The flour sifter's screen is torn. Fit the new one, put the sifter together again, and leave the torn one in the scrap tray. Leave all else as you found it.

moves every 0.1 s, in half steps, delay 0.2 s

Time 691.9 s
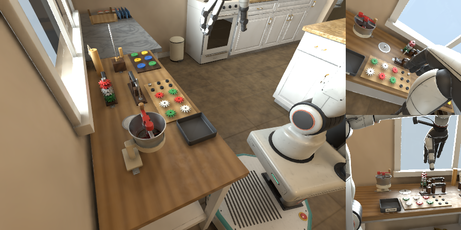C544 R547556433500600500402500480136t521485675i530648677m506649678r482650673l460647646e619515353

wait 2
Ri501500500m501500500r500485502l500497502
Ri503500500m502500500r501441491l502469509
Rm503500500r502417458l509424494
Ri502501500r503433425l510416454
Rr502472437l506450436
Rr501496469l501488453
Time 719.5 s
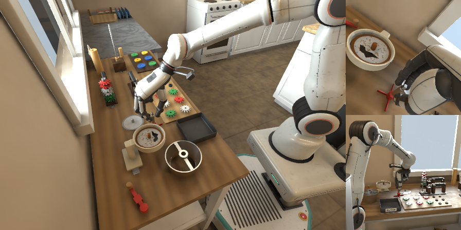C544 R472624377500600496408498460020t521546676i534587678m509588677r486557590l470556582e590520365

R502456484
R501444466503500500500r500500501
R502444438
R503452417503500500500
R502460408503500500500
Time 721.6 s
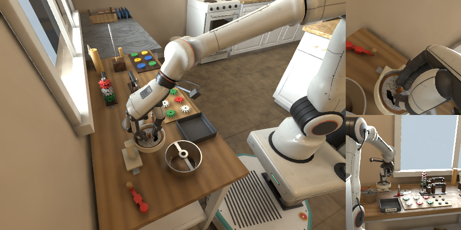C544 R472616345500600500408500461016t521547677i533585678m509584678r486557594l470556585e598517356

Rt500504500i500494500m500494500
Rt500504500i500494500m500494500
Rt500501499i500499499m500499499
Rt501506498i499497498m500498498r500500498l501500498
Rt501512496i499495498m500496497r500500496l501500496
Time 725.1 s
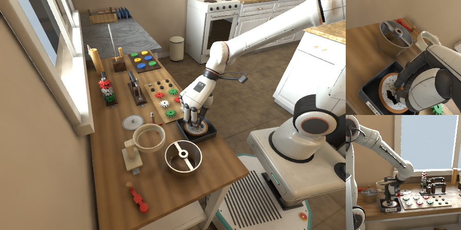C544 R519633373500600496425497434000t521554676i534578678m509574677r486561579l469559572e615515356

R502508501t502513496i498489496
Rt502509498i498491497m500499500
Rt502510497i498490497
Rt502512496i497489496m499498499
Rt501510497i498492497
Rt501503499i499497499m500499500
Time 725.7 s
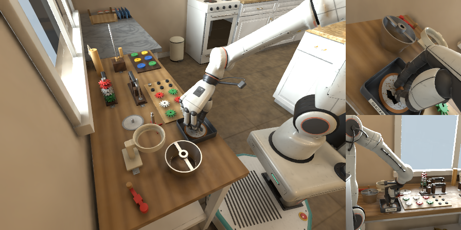C544 R519637373500600496425497434000t521555676i534578679m509573677r486561579l469559572e613515358

R500500500t500499500i500501500m501501500
Rt500498500i500501500m501502500
Rt500498500i500502500m500503500
Rt500498500i500502500m500503500
R501498498t500494500i500506499m500509500r500499502l500499502
R501490498t500488500i500510499m500516500r500496505
R500474500i499507500m500513501r500497508l501497507
R493450502500504500500t500497500m500505501r500499505l501499504
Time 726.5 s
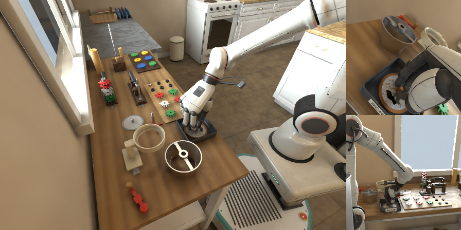C544 R519637372500600496425497434012t521549676i534584678m509581677r486560581l469559573e613515357

R482430504500508500500i500499500r500500503l501498507
R461428505501510498500m500498500r500500503l501499506
R436434509503512500500
R415450513501512498500r500500503
R408466515500510500500r500500503l500500501
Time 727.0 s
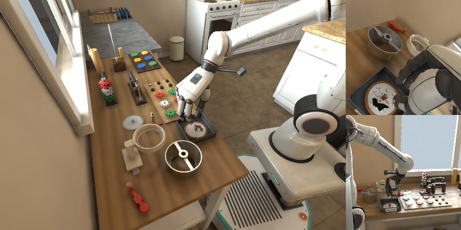C544 R512621373500600497421498439024t522544676i534589678m509589678r486557589l470556583e618515355

R404478517502510501500r500500503
R399480516503510502500
R402480513502510504500
R403480514500510503500r500500501
R402478516500510503500
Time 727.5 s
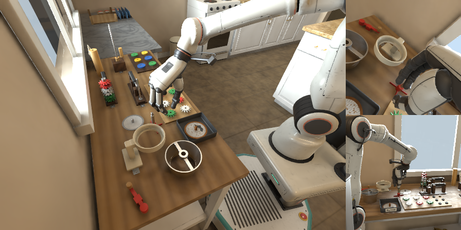C544 R489614377501600498416500446023t521544676i534589678m509589678r486557593l469556584e603517361

R401480518502512504500
R402486516502512504500
R403498514502512504500
R415528513502510504500
R434558510502506504500
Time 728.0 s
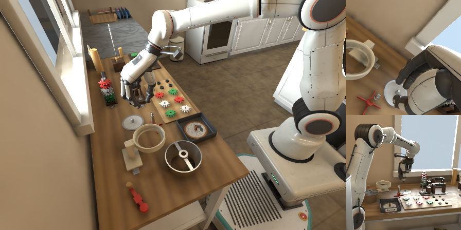C544 R459608382502600499410501456023t521544676i534589678m509589678r486557594l470556584e583523367

R462574507502504504500
R486574505
R500558503
R504536501
R504514501
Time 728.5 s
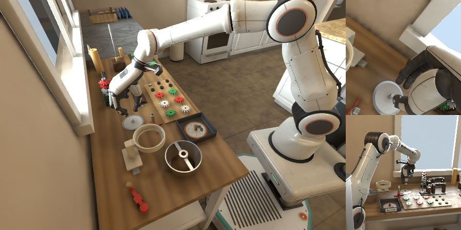C544 R447625384501600500408501460023t521544676i534589678m509589678r486557594l470556584e569531371

hold
R502500501
hold
hold
R502506501
R502516501
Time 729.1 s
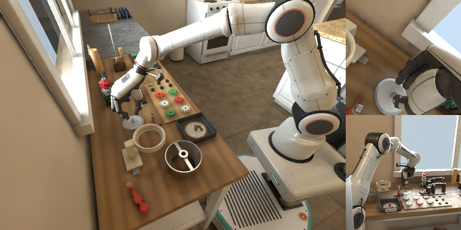C544 R447628384500600500408500460023t521544676i534589678m509589678r486557594l470556584e568532371

R502530501
R499536502
R500530503
R503520500
R503508500
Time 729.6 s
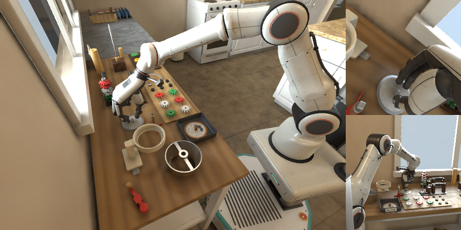C544 R446635385500600500408500460023t521544676i534589678m509589678r486557594l470556584e566534372

hold
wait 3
R501500498t500501500i500497500m500497500
R501502498t500503500i500495500m500495500
R503502500t500503500i500495500m500495500
Rt500503501i500495500m500495500
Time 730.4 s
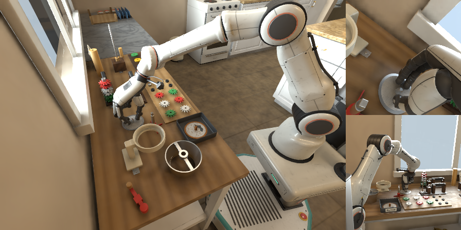C544 R446637385500600500408500460023t521544676i534589678m509588678r486557594l470556584e566534373

Rt500503501i500495500m500495500
Rt500504500i500495500m500495500
Rt500506500i500494500m500495500
Rt500506500i500494500m500495500
Rt500502500m500495500
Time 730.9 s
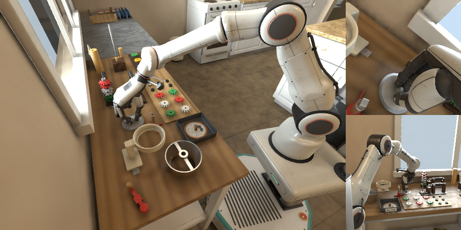C544 R446638385500600500408500460009t522549677i534580678m509579678r486557594l470556584e565534373

Rt500505498i499497499m500498499r500500499l501500499
R501498498t501511496i498496498m499496497r500500496l501501496
R501494498t501516494i498494497m499495496
R503482500r500500496l501501496
R503470500t501515496i498492497m500493497r500500496l501501497
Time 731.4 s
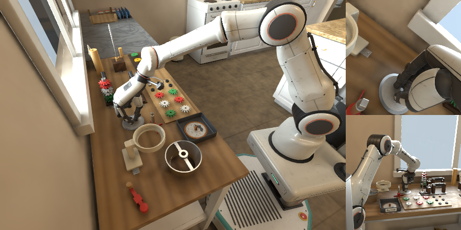C544 R446638385500600500408500460002t522552677i534576678m509576678r486557592l470556583e565534373

R503448500t501514496r500500496l500501497
R504428495r500501496l500500497
R512412484r499501496l500501497
R521412469
R533424450r499501496l500501497
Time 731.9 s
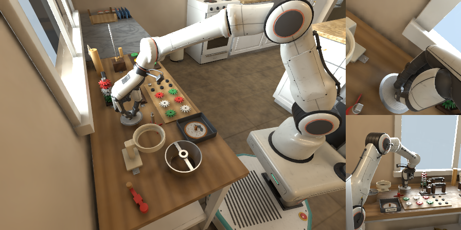C544 R447627384500600500408500460000t522555676i534576678m509575678r486557586l470557577e569532371

R545444434
R553462420r500502498l500501498
R557476415
R556484417r500502499
R555484418
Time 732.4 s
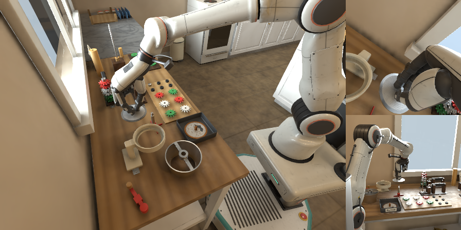C544 R456609369499600500408499460000t522555676i534576678m509575678r486559581l469559573e583523364

R553488424
R545494434
R531502456
R518508476498500499500
R507506490
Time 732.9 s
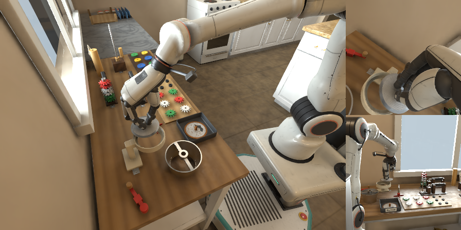C544 R470606348499600501408500460000t522555676i534576678m509575678r486560580l469560573e599517357

hold
R502498501
hold
hold
R503502502498500503500
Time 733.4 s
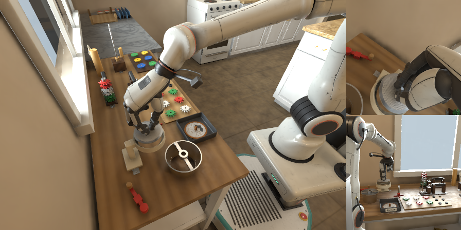C544 R472608345500600500408500461000t522555676i534576678m509575678r486560580l469560573e600517356

R503508502495500504500
R505520504495500504500
R503530502
R503530502499500502500
R502524501
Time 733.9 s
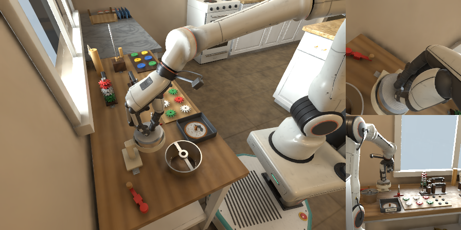C544 R473609345498600498408497460000t522555676i534576678m509575678r486560580l469560573e601517356

R502518501
R503514500
R503508500
hold
hold
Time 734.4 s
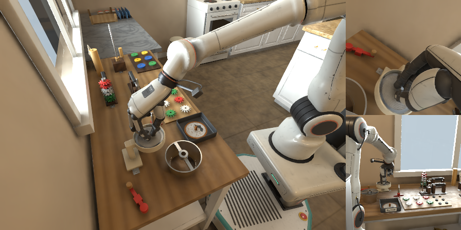C544 R473617345497600497408496461000t522555676i534576678m509575678r486560580l469560573e599517357

Rt501511496i498494497m499495497
R502500501t500503498i499501499m500503499r500500504l500500503
Rt500493500i501509500m500511500r500497512l502496507
Rt500489501i501513501m500513501r500498508l501496510
Rt499487502i500511500m500512501
R503498500t499490501i499505499m500505500r500500503l500500505
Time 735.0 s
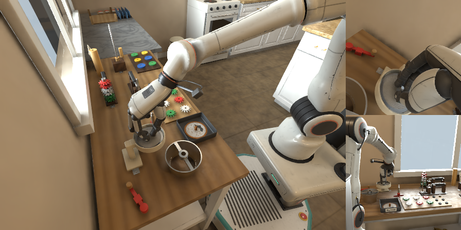C544 R473617345497600497408496461008t522553675i535582678m509582677r486558588l470557578e599517357

R503488500t499492501i499500500m500501500r500499504
R501476506r500500503
R500464530t500501500i500499500r500499502
R500464560501500498500t500503500
R499476587502500497500t500504500
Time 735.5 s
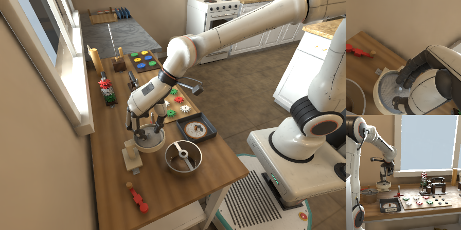C544 R473613346497600497408496460028t521540677i534589678m509590678r486558593l470556585e600517357

R499492600502500497500
R500502598502500497500t500501500
R500506586
R500512560
R500514533503502500500
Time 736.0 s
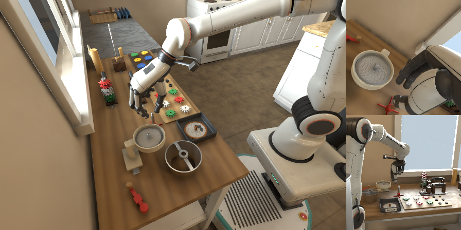C544 R473610370499600498408499460024t521544677i534589678m509590678r486557594l470556585e597518361

R502510511
R503502502503500500500
hold
hold
R500508497
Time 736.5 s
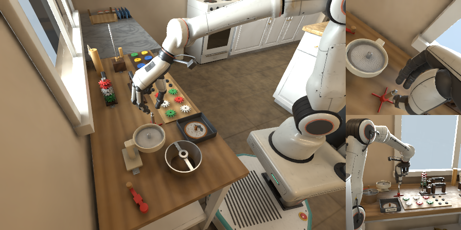C544 R472612377500600500408500461024t521544677i534589678m509590678r486557594l470556585e594519363

R498520496
R497536498
R498546499
R501540498
R503524500500500500500
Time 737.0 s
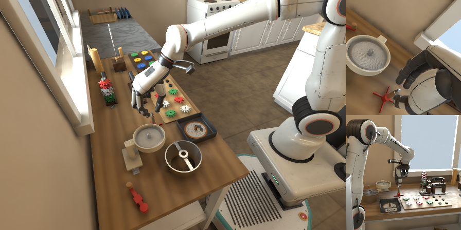C544 R472618376500600500408500461024t521544677i534589678m509590678r486557594l470556585e593519363

R503510500
hold
hold
hold
R502498501
Rt500504500i500498500m500498500
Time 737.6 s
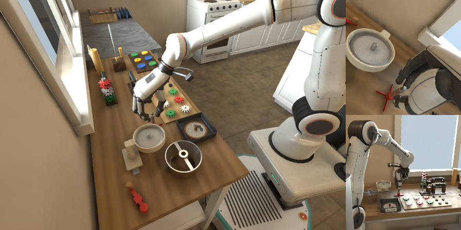C544 R472623376500600500408500461024t521544677i534589678m509590678r486557594l470556585e590520364

R502500501t500506500i500496500m500495500
R502502501t500506500i500496500
Rt500506500i500495500m500495500
Rt500505500i500495500m500495500
Rt500506500i500495500m500495500
Rt500506500i500495500m500495500
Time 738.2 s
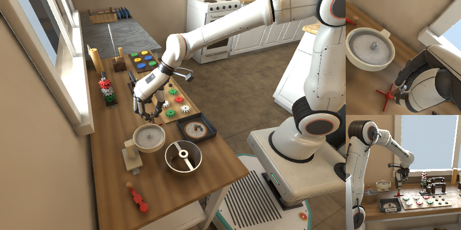C544 R472624377500600500408500461010t521551677i534583678m509583678r486557594l470556585e590520364

Rt500500499i499500500m500495500
Rm500498500
Rt501508498i499496499m500499499r500500499l501500499
Rt501513497i499494498m500499498r500500496l501500496
R502496501t501513497i499494498m500498498r500500496
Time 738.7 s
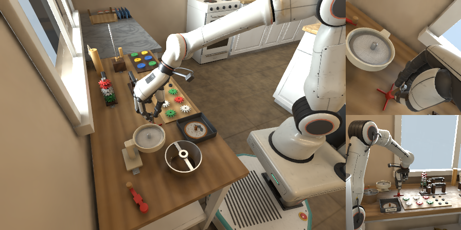C544 R472624376500600500408500461005t521553677i533581678m509578678r486557594l470556585e590520364

R502494501t501510497i499493498m500496498r500500496l501501496
R503484500r500500496l501501496
R503470500r500500496
R503448500r500501496l500500497
R503426500r500501496l500501497
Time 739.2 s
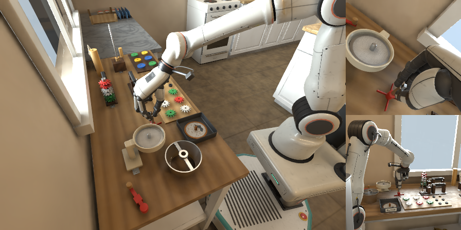C544 R472622377500600500408500461002t521556677i534581679m509578677r486557587l470557579e591520364

R500408497t501510497r500501496l500501497
R501402488t501512496i498492497r499501497l500501497
R502416461t502513496m500495498r499501497l500501497
R504438432r499502498
R504456410i498492497l500501499
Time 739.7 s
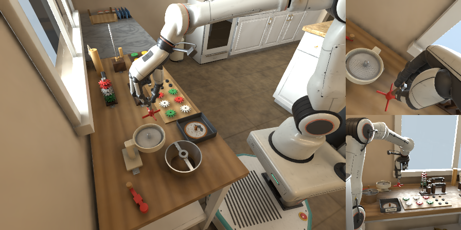C544 R472602376500600500408500461002t521556677i534581679m509578677r486558582l470558574e597518362

R504470402r500502499
R503482407
R502490421
R503500447
R502506474
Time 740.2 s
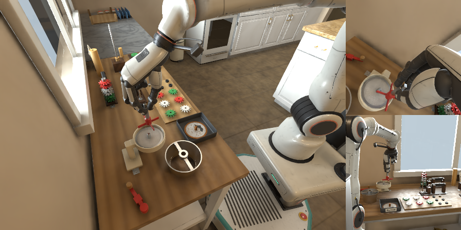C544 R472591351500600500408501461001t521556677i534580678m509578677r486560580l469559572e602516357

R502506491
hold
hold
hold
hold
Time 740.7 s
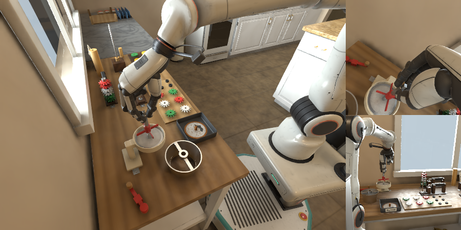C544 R472592345500600500408500461001t521556677i534580678m509578677r486560580l469559572e603516356

R502506504497500500500
R502512504494500498500
R502520504
R502524501
R502526501
R502522501
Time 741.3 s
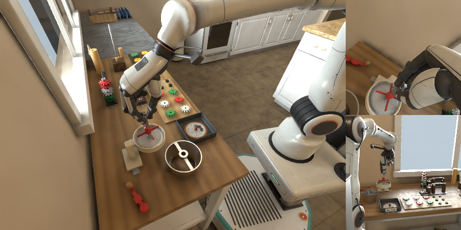C544 R472595346501600497408500461001t521556677i534580678m509578677r486560580l469559572e602517356

R502520501
R503516500
R503508500
hold
hold
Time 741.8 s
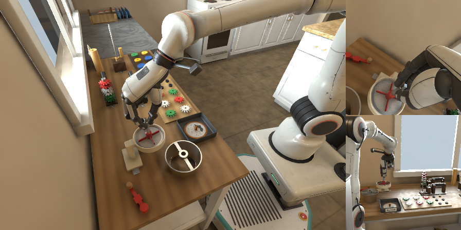C544 R472601346501600497408500461001t521556677i534580678m509578677r486560580l469559572e601517356

hold
Rt502506498i499496499m500498499
R500498500t500501500i500499500m500499500
Rt500499500i500501500m500501500
R502498501t500499500i500502500m500502500
Rt500498500i500503500m500503500
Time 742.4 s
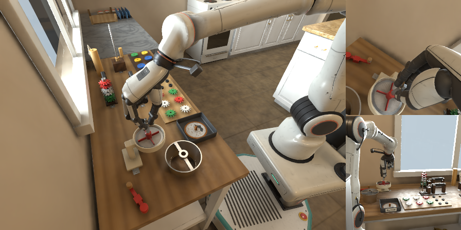C544 R472602346501600497408500461003t521555677i534581679m509578678r486560580l469559572e601517356

R502496501t500498500i500503500m500503500
R502488501t500491499i499508499m500509500r500500504l501497503
R503476500t501487499i499512499m500513500r500498505l501497505
R511456496t501484500i499513500m500515501r500496506l501498508
R521444489502500501500i500507500m500509500r500498508l501499506
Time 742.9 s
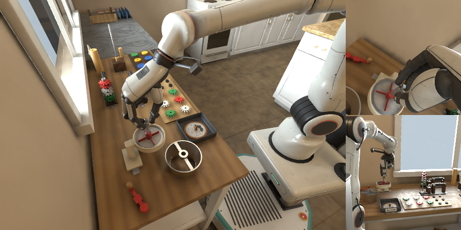C544 R473600346501600497408500461017t521548677i534588678m509586677r486560582l469557574e601517356

R549462475t500495500m500504500l500499505
R572494462502498501500r500501505
R580522458r500500503l500500503
R580536458503500500500l501500502
R575550461r500500501
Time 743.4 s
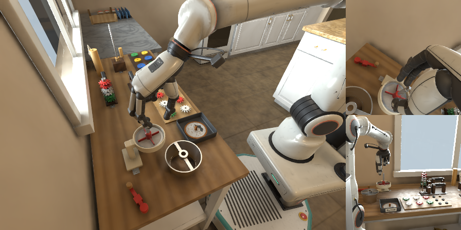C544 R484593339499600498408499460040t521536676i534598678m509598678r486557592l469555583e613515355

R567558465
R549562475500500500500
R532560484
R519548492
R507528498
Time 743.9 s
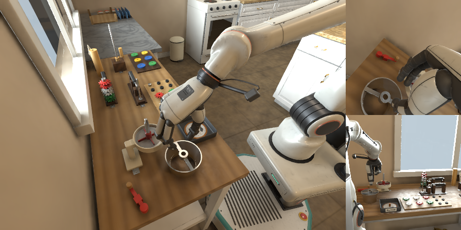C544 R501608330499600500408499461041t521536676i534598678m509598678r486557593l470555584e629516355

R502512501
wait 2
R500498500
R500500500
R500508500
R501518498501500498500
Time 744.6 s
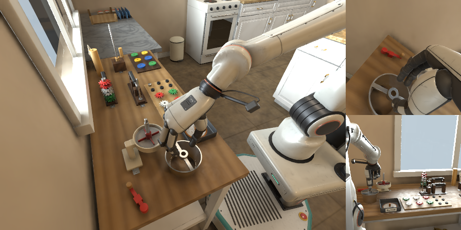C544 R503614330499600500408499461041t521536676i534598678m509598678r486557593l470555584e629516356

R501530498
R502538501
R502534501
R502524501
hold
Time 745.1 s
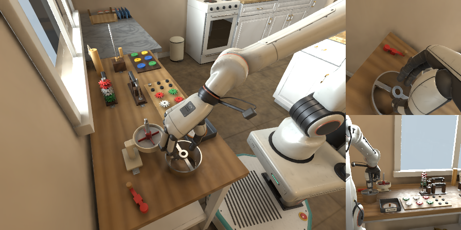C544 R503620329500600501408500460041t521536676i534598678m509598678r486557593l470555584e626515355

hold
hold
R500500500
Rt500502500i500498500m500498500
R502502501498498499500t500508500i500493500m500492500
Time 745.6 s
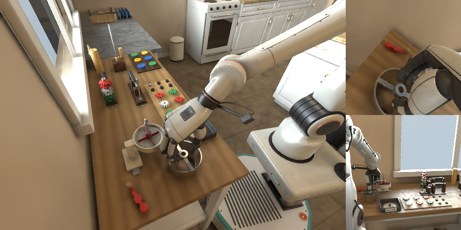C544 R503623329500600500408500461041t521536676i534598678m509598678r486557593l470555584e624515355

R500504503t500501500i500500501m500499500
R499504502t500505499i500498500m500498499r500500499l500500499
Rt500501500i500498500m500498500r500500501l500500501
Rt500503501i500494500m500496501l500500501
Rt500497501i500495500m500496501
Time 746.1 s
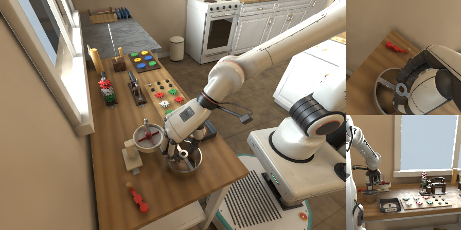C544 R503624329501600500408500460033t521540676i534595678m509594677r486557593l470555584e623515355

Rt500502500i500498500m500499500
Rt501510497i499496498m500497498r500500497l501500497
Rt501515496i499494498m500495497r500500496l501501496
Rt501510497i499495498m500496498r500500496
R502496501t501510497i499494498r500500496l501501496
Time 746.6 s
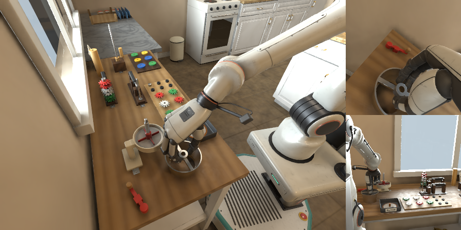C544 R503624329501600500408500460024t521543676i534590678m509589677r486557592l470555583e623515355

R502492501t501511497m499496498r500500496
R502482501i499493498m499495498r499500496l501501497
R500468500r499501496l500501497
R499442502499502502500
R499416502t502513497i499492498m500495499r500501496l500501497
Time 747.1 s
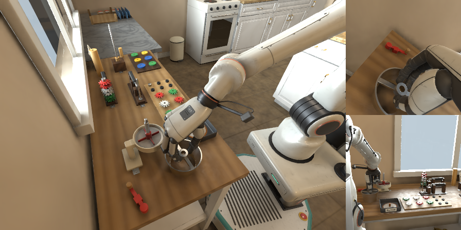C544 R503623329501600500408500460023t521544676i534589677m508588677r486557587l470557578e624515355

R502398501500502500500t502515496i499491498m500494498r500501496l500501497
R499390502t502517495i498490497l500501497
R491392506501502498500m500493497r500502498l500501498
R482394511t502517495i498489497
R461404521500502497500r499502499
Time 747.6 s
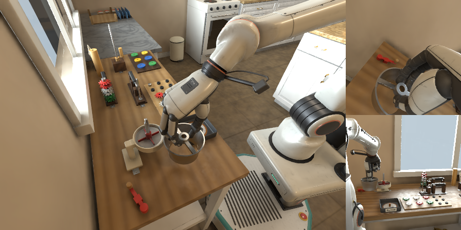C544 R502597330499600499408499461022t521545676i534589678m508588677r486558581l469559573e632516356

R440416532498502499500
R421440541500502500500
R412462546500502500500
R410494545500502500500
R417524543
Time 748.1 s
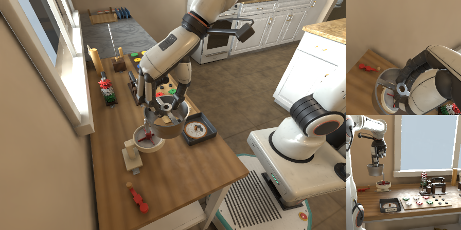C544 R488576337500600499407500463022t521545676i534589678m508588677r485560580l469560572e622515355

R445558529500502503500
R473574515500502503500
R494560505
R502538501
R504516501
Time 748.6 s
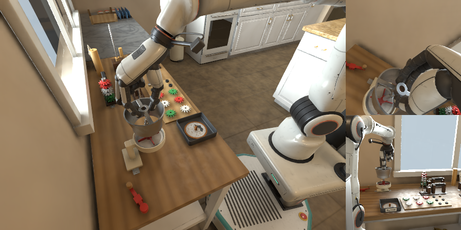C544 R472587345501600499407501464022t521545676i534589678m508588677r485560580l469560572e603516356

R504504498
R503498500
hold
hold
R504506501500500503500
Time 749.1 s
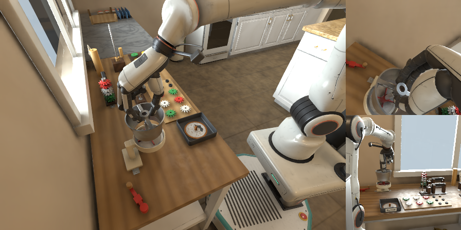C544 R472591345500600499407500465022t521545676i534589678m508588677r485560580l469560572e603516356

R506516502499500504500t504517496r500501499
R506522502498500503500
R503524502
R502526501
R502526501
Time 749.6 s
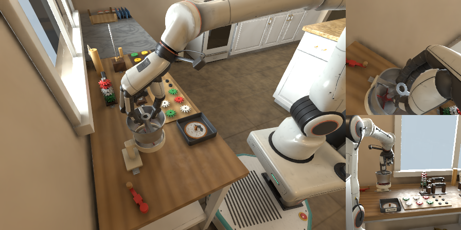C544 R472594345498600499407498464022t521545676i534589678m508588677r486561579l469560572e605516356

R503524500
R502518501
R502508501
R502502501
hold
